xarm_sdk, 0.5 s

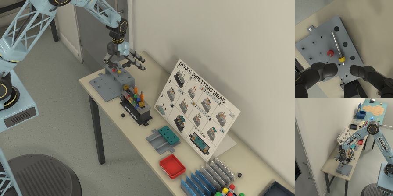R 678 11 114, 0 -1 -100, 86 -51 1, 23, tips 0 -24 158, 30 125 157, 0 22 160, -30 122 159. Base. Camera -86 -1351 1509, 39 57 -72, 82 -57 0
arm.set_servo_cartesian([677.8, 10.8, 114.4, 179.6, 0.1, 59.3])
arm.set_gripper_position(127)
arm.move_thumb(0.0, -24.5, 157.7)
arm.move_index(30.3, 124.9, 156.8)
arm.move_middle(0.0, 21.6, 159.8)
arm.move_ring(-30.3, 122.0, 159.4)
base.move(0.0, 0.0, 0.0)

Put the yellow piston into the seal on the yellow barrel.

arm.set_servo_cartesian([676.6, 10.9, 114.2, 179.5, 0.3, 96.9])
arm.move_thumb(0.0, -24.3, 157.8)
arm.move_index(30.3, 125.2, 157.0)
arm.move_middle(0.0, 21.1, 159.8)
arm.move_ring(-30.3, 125.7, 155.8)
